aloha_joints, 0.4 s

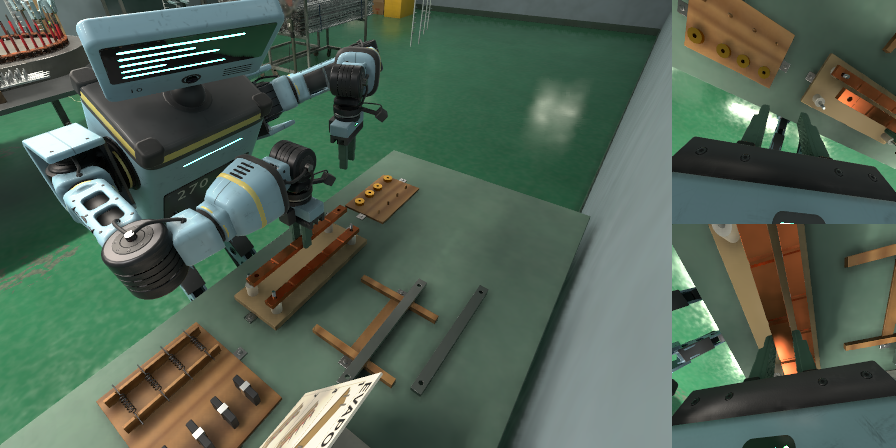R joints 122 12 -83 103 92 -97 2, 428 12 110, 0 0 -100, 100 -1 0, 24. L joints 148 63 -96 131 111 -96 83, 373 263 184, 0 0 -100, 25 -97 0, 40. Torso joints 352. Base. Camera 879 -412 674, -48 59 -65, 78 62 -2
[2.579, 1.101, -1.678, 2.282, 1.938, -1.667, 1.445, 0.37, 2.121, 0.215, -1.452, 1.806, 1.608, -1.684, 0.030, 0.22, 0.352, 0.000, 0.000, 0.000]

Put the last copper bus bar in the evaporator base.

[2.576, 1.102, -1.681, 2.284, 1.933, -1.664, 1.445, 0.37, 2.093, 0.192, -1.473, 1.936, 1.594, -1.662, 0.176, 0.09, 0.354, 0.000, 0.000, 0.000]
